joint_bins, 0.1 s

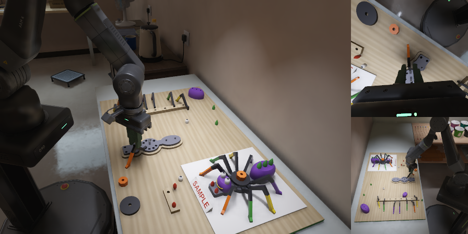R joints -8 42 104 0 34 -58, 480 -6 888, 0 0 -100, -92 40 0, 17. Torso joints 503. Base. Camera 708 -548 1399, -14 81 -57, 98 19 2

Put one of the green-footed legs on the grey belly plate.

127 126 128 131 130 124 40 128 128 128 128
